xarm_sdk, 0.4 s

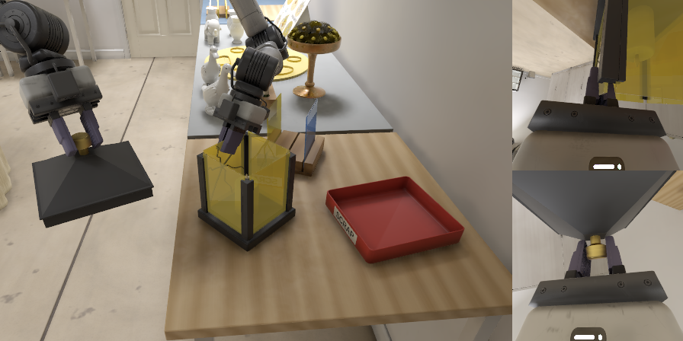R 641 -25 1086, 55 27 -79, -44 90 0, 27. L 480 217 953, 29 -45 -85, 84 54 0, 3. Base. Camera 1185 101 1376, -80 21 -56, 24 97 1
right.set_servo_cartesian([640.8, -25.2, 1086.3, 179.8, 37.9, -154.3])
right.set_gripper_position(243)
left.set_servo_cartesian([480.0, 216.7, 953.4, 179.8, 32.1, 122.4])
left.set_gripper_position(26)
base.move(0.0, 0.0, 0.0)

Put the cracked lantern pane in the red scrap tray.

right.set_servo_cartesian([640.7, -25.4, 1087.2, 179.8, 37.9, -154.3])
right.set_gripper_position(0)
left.set_servo_cartesian([479.9, 216.6, 967.1, 179.8, 32.1, 122.3])
left.set_gripper_position(0)
